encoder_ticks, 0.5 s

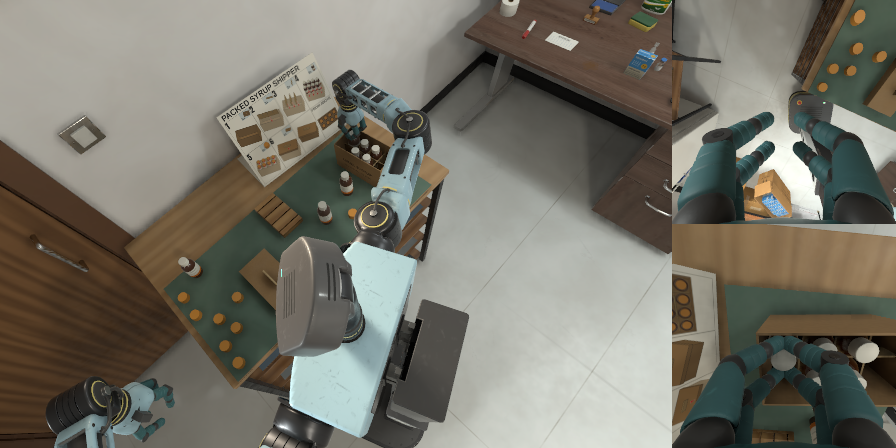R joints 80 95 -91 66 -87 79 -11, 323 -692 135, 0 -4 -100, -95 31 -1, 0, tips 19 -6 130, 19 5 131, -19 6 131, -19 -6 132. L joints -13 126 28 118 -53 83 -51, 386 274 330, 0 0 -100, 0 -100 0, 20, tips 19 18 131, 19 -18 131, -19 -18 131, -19 18 131. Torso joints 776. Base. Camera -62 119 1148, 27 -39 -88, -92 -36 -12
2962,3132,1012,2804,1063,2950,1922,0,19,-6,130,19,5,131,-19,6,131,-19,-6,132,1901,3486,2370,3388,1442,2997,1467,20,19,18,131,19,-18,131,-19,-18,131,-19,18,131,776,0,0,2048

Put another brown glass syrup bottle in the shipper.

2943,3127,993,2798,1082,2912,1919,0,19,2,126,19,-9,124,-19,-9,124,-19,9,124,1900,3488,2371,3387,1442,2996,1468,20,19,18,131,19,-19,131,-19,-19,131,-19,19,131,777,0,0,2048
